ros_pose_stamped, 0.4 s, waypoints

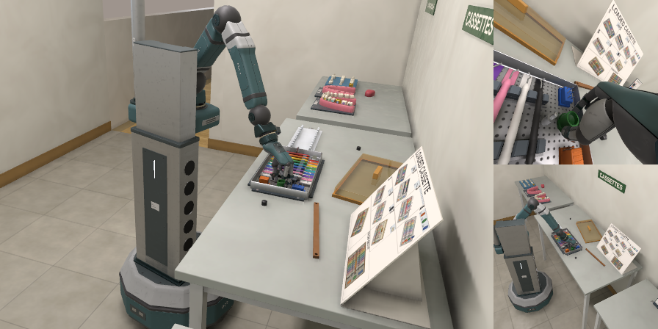R -94 -536 32, -3 -5 -100, -27 -96 5, 18, tips 16 24 124, 16 70 126, 7 45 62. Base. Camera -1241 -1104 656, 78 48 -41, 55 -83 7
pose: {position: {x: -0.0938, y: -0.5365, z: 0.0324}, orientation: {x: 0.990, y: -0.139, z: -0.014, w: 0.025}}
gripper: {position: 0.0179}
thumb: {thumb_x: 0.0156, thumb_y: 0.0242, thumb_z: 0.1241}
index: {index_x: 0.0156, index_y: 0.0695, index_z: 0.1255}
middle: {middle_x: 0.0068, middle_y: 0.0448, middle_z: 0.0624}
base: {forward: 0.0000, left: 0.0000, turn_left: 0.000}

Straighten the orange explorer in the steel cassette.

pose: {position: {x: -0.0939, y: -0.5366, z: 0.0342}, orientation: {x: 0.990, y: -0.139, z: -0.015, w: 0.025}}
gripper: {position: 0.0214}
thumb: {thumb_x: 0.0156, thumb_y: 0.0221, thumb_z: 0.1240}
index: {index_x: 0.0154, index_y: 0.0723, index_z: 0.1255}
middle: {middle_x: 0.0058, middle_y: 0.0446, middle_z: 0.0696}
